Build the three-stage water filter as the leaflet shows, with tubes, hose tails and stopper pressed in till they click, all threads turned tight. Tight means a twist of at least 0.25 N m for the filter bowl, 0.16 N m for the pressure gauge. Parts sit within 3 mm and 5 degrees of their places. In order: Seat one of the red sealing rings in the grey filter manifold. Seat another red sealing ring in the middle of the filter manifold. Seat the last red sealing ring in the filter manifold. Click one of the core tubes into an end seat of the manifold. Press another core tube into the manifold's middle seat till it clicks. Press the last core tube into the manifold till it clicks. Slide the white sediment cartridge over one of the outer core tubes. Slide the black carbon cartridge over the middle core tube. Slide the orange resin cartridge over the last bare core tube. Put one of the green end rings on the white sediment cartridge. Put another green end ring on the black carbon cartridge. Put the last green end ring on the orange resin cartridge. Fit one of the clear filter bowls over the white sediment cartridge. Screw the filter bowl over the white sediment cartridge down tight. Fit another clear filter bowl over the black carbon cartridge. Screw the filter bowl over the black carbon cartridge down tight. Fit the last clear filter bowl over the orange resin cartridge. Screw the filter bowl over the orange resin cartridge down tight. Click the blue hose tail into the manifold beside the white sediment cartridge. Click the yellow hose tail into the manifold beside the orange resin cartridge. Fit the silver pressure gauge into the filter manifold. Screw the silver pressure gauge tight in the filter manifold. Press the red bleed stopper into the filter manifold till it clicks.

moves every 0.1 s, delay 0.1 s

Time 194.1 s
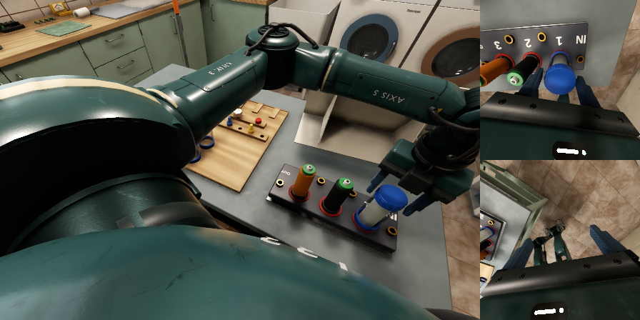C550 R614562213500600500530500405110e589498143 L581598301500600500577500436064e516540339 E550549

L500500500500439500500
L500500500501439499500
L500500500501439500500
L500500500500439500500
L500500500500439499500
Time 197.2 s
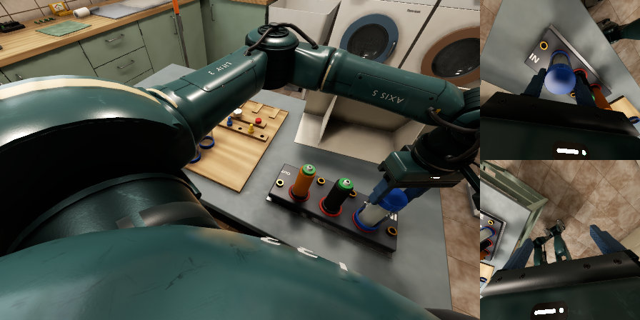C550 R614562213500600500530500405110e590498143 L581598302500600500401500510053e515540339 E550549

L500500500500561501500
L500500500500562501500
L499500500500561501500
L499500500500561501500
L499500500500561501500
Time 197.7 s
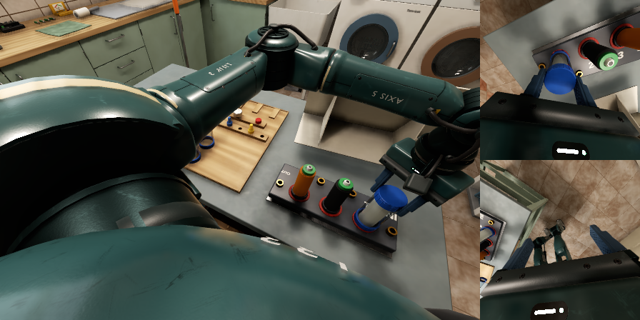C550 R614562213500600500530500405110e589498143 L581598301500600500474500597053e515541339 E550549

L500500500500561501500
L500500500500561501500
L500500500500561500500
L500500500500561500500
L500500500500561500500
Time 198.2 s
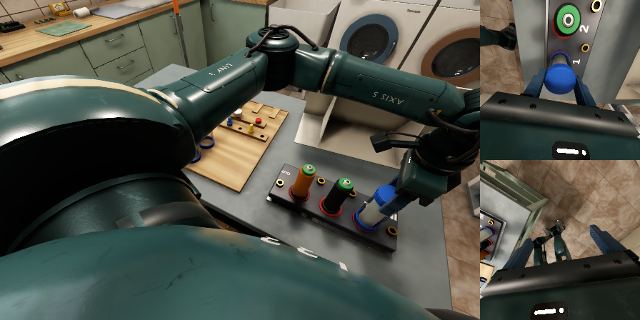C550 R614562213500600500530500405110e590498143 L581599301500600500567500574053e516541339 E550549

L500500500500561501500
L500500500500561501500
L500500501500561501500
L500501501500561501500
L500501501500561501500
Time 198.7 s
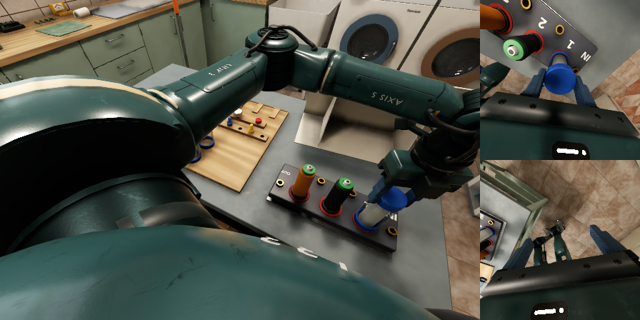C550 R614562213500600500530500405110e590498143 L581599301501600500597499474053e515541339 E550549

L500501500500562501500
L500501500500561502500
L500501500500561502500
L500501500500561501500
L500501500500549500500
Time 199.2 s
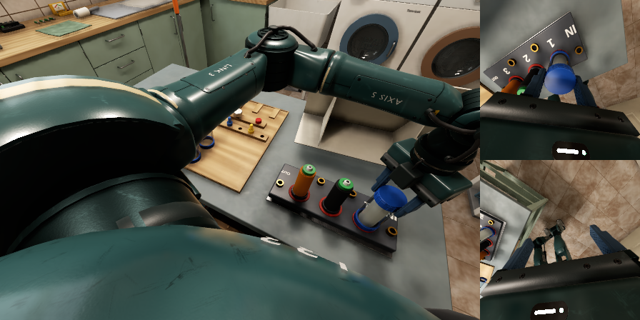C550 R614562213500600500530500405110e590498143 L581599301500600500521500402054e516541339 E550549

L500500500500525500500
hold
hold
L500500500500500500511
hold
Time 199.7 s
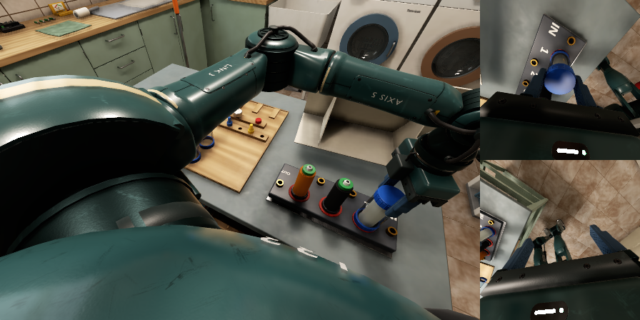C550 R614562213500600500530500405110e590498143 L581599301500600500477500403053e515541339 E550549

hold
hold
L500500500500496500500
L500500500500476500500e501495500
L500500500501454500500
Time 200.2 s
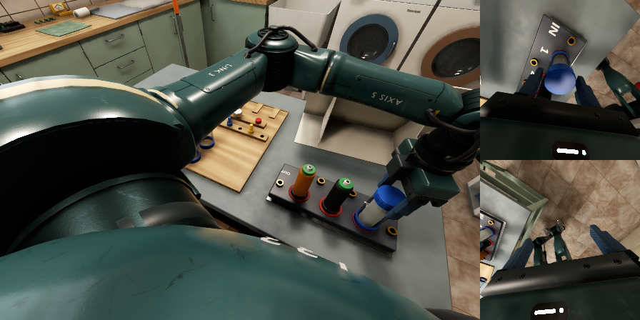C550 R614562213500600500530500405110e590498143 L581599301500600500482500402064e516541339 E550549

L501500500501442500500
L500500500500439500500
L500500500500439499500
L500500500500439499500
L500500500500440500500
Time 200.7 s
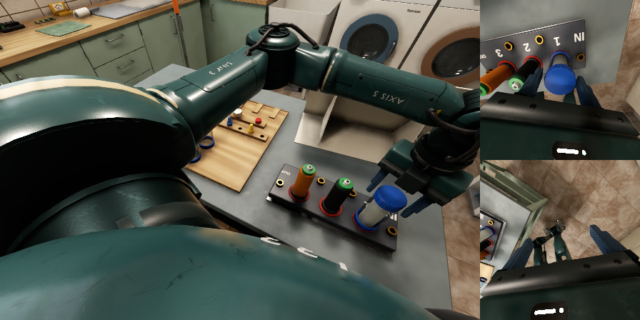C550 R614562213500600500530500405110e590498143 L581599301500600500576500435064e516540339 E550549

L500500500500440500500
L500500500500439500500
L500500500501439500500
L500500500501439500500
L500500500501439499500
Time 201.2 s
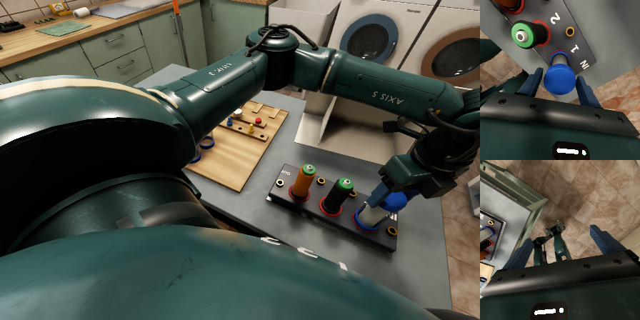C550 R614562213500600500530500405110e590498143 L581599301499600500593500538064e516541339 E550549

L500500500500439499500
L500500500500443499484
L500500500500464500500
hold
L500500500500498500500
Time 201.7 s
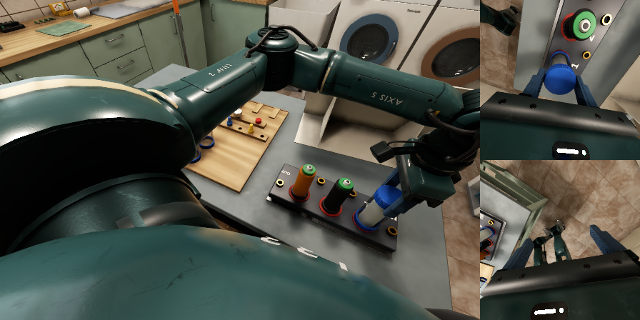C550 R614562213500600500530500405110e590498143 L581599301500600500533500595054e516541339 E550549

L500500500500504500500
L500500500500523500500
L500500500500544500500
L500500500500554500500
L500500500500556501500
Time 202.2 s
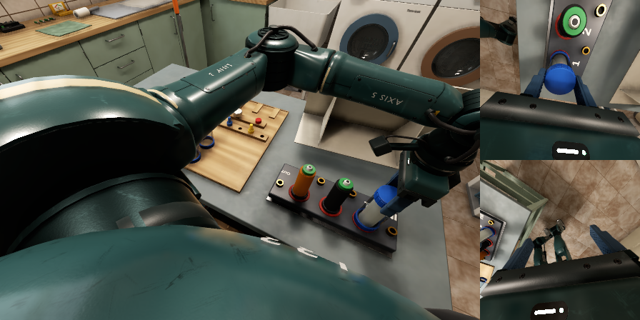C550 R614562213500600500530500405110e590498143 L581599301500600500559500581054e515541339 E550549

L500500500500557501500
L500500500500557501500
L500500500500557501500
L500500500500556501500
L500500500500557501500
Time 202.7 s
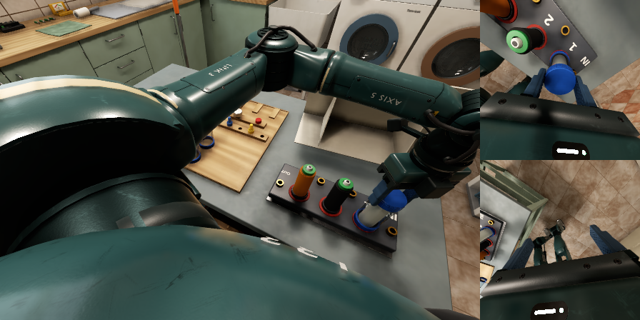C550 R614562213500600500530500405110e590498143 L581599301501600500598499482054e515541339 E550549

L500500500500554501500
L500500500500541501500
L500500500500526501500
L500500500500519501500
L500500500500517501500
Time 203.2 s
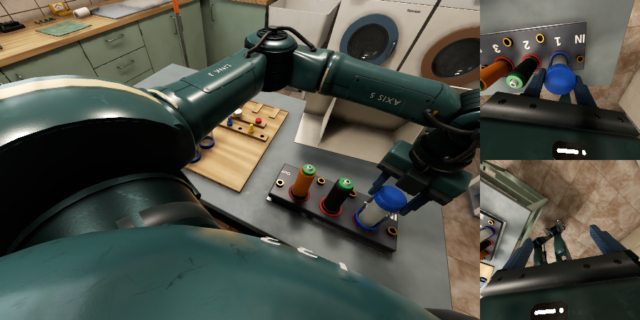C550 R614562213500600500530500405110e590498143 L581599301501600500562499421054e515541339 E550549

L500500500501518501500
L500500500501518500500
L500500500500512500500
L499500500500506500500
hold
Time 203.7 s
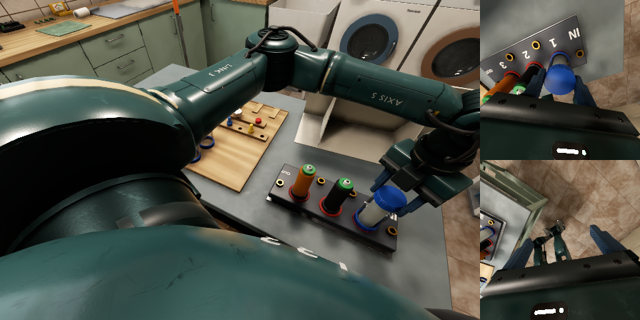C550 R614562213500600500530500405110e590498143 L581599302500600500543500410054e515541339 E550549

hold
L499500500500502501515
hold
hold
hold
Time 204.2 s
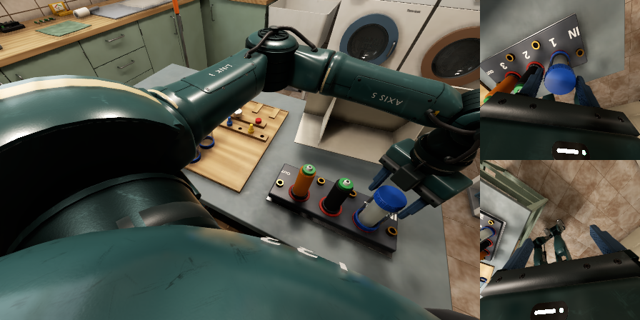C550 R614562213500600500530500405110e590498143 L581599302500600500541500409068e516541339 E550549

hold
hold
L500491500
L499482500e498486501
L494472504500498500500e494483504
L486469509500496500500e486485509
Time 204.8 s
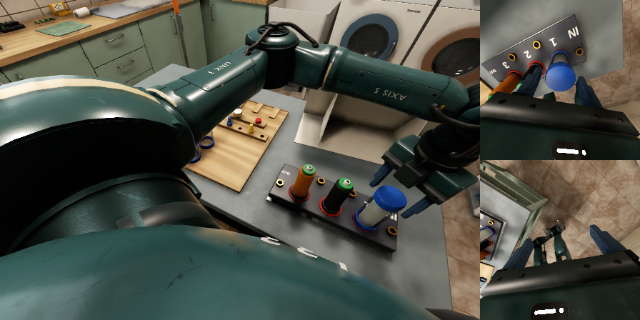C550 R614562213500600500530500405110e589498143 L581595302500600500541500409068e515539339 E550549

L473474519500492500500e472488517
L462484527500488500500e460491522
L456493532500486500500
L455499532500485500500
L454503532500485500500
